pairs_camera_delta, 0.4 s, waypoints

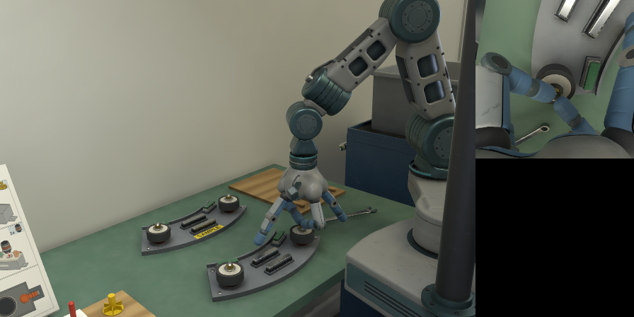R 147 164 1126, 3 94 34, -44 -30 85, 5, tips 0 -12 128, 112 0 148, 0 12 127, -112 0 148. Camera 582, -4 -94 -34

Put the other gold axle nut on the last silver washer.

position x=-1 y=+0 z=+1 rotation rx=+1.6 ry=+52.4 rz=+19.0 grip=-3 thumb thumb_x=+0 thumb_y=+2 thumb_z=-2 index index_x=+0 index_y=+0 index_z=+0 middle middle_x=+0 middle_y=-1 middle_z=-1 ring ring_x=+0 ring_y=+0 ring_z=+0
